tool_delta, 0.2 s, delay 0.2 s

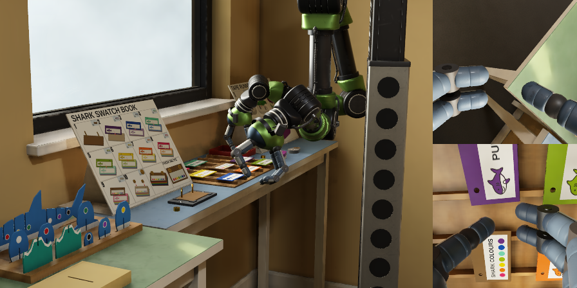R 84 444 2367, 0 100 0, 91 0 -41, 19, tips 0 -18 144, 12 18 146, -12 18 146. L 93 362 1536, -23 85 -47, -92 -35 -17, 27, tips 0 23 129, 12 -22 131, -12 -22 131. Base. Camera 1270, 0 18 98, 100 0 0

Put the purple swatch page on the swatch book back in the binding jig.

R541495496512497500530t500484501i500515500m500516501 L500500500500500500501t500500500i500500500m500500500
